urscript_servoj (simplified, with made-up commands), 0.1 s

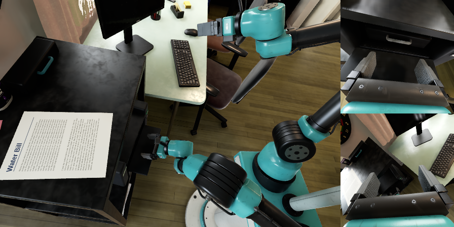R joints 17 -20 134 -96 23 -73, 406 -505 1267, 71 -47 -53, -67 -69 -28, 94. L joints -35 80 101 -150 63 -21, 591 -283 747, 88 -23 -41, -25 -97 0, 94. Camera 605 96 1646, -12 -54 -83, -99 2 13
right: servoj([0.3021, -0.3489, 2.3334, -1.6772, 0.4003, -1.2757])
right: rq_move(0)
left: servoj([-0.6113, 1.3883, 1.7690, -2.6177, 1.0991, -0.3728])
left: rq_move(0)

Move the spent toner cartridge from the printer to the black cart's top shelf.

left: servoj([-0.6092, 1.3874, 1.7446, -2.6007, 1.0537, -0.3954])
